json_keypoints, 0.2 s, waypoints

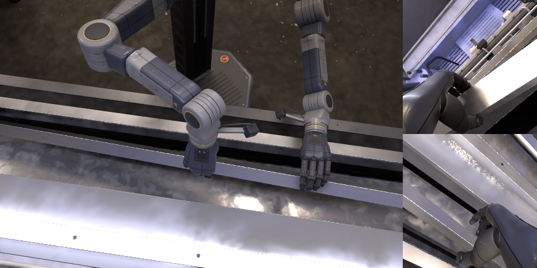R 519 -408 1097, -27 31 -91, 65 -65 -41, 41, tips 15 8 125, 15 85 125, 6 43 74, -10 40 66, -21 39 59. L 718 -231 1024, 62 -56 -54, -28 49 -83, 44, tips 16 -11 124, 22 -70 125, 4 -70 125, -12 -70 122, -27 -69 109. Camera 722 -597 1988, -28 22 -94, 60 80 1
{"right": {"points": [551.4, -445.0, 1206.1, 499.8, -388.1, 1109.0, 539.2, -427.6, 1084.1], "thumb": [14.8, 8.2, 124.6], "index": [14.8, 85.4, 125.5], "middle": [6.4, 43.2, 74.1], "ring": [-10.2, 40.5, 66.1], "little": [-21.1, 38.7, 59.2]}, "left": {"points": [643.1, -163.4, 1089.2, 709.1, -214.9, 997.5, 727.0, -246.4, 1050.4], "thumb": [15.5, -11.0, 124.4], "index": [21.7, -69.6, 125.3], "middle": [4.5, -70.5, 125.0], "ring": [-12.3, -70.2, 121.7], "little": [-27.1, -69.2, 108.8]}}

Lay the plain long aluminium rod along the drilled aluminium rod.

{"right": {"points": [550.3, -444.0, 1207.0, 492.5, -381.0, 1113.8, 544.4, -432.9, 1081.1], "thumb": [14.8, -5.8, 124.6], "index": [18.8, 96.4, 126.5], "middle": [4.4, 61.2, 112.1], "ring": [-11.2, 45.5, 98.1], "little": [-20.1, 36.7, 77.2]}, "left": {"points": [641.8, -162.4, 1093.2, 710.0, -217.6, 1007.7, 723.6, -241.7, 1048.2], "thumb": [16.8, -59.0, 109.4], "index": [20.0, -50.1, 118.6], "middle": [4.7, -62.9, 122.2], "ring": [-11.7, -67.1, 120.7], "little": [-27.5, -67.1, 109.4]}}
